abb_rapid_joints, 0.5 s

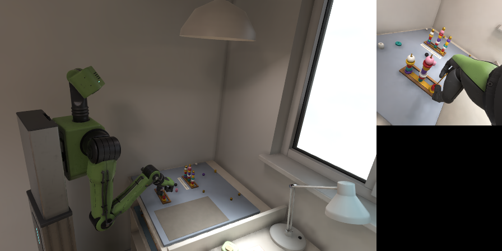R joints -7 -5 133 -86 4, 419 -122 833, 6 13 -99, 100 -8 5, 13, tips 18 27 108, 18 64 108, 6 44 67, -10 41 60. Torso joints 674. Base. Camera -258 -961 1624, 66 67 -33, 73 -68 7
MoveAbsJ [-7.4,-5.2,133.1,-85.6,4.3], vmax, fine, tool0;
g_MoveTo 12.8;
Set_thumb [17.5,26.5,107.6];
Set_index [18.3,64.5,107.8];
Set_middle [6.5,44.2,67.2];
Set_ring [-10.5,41.3,59.7];
Set_torso [674.5];
Set_base [0.0,0.0,0.0];

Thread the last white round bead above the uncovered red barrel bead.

MoveAbsJ [1.1,3.1,137.8,-98.1,13.7], vmax, fine, tool0;
g_MoveTo 17.8;
Set_thumb [17.5,24.5,106.6];
Set_index [17.5,69.6,107.5];
Set_middle [6.5,43.5,73.3];
Set_ring [-10.5,40.3,64.7];
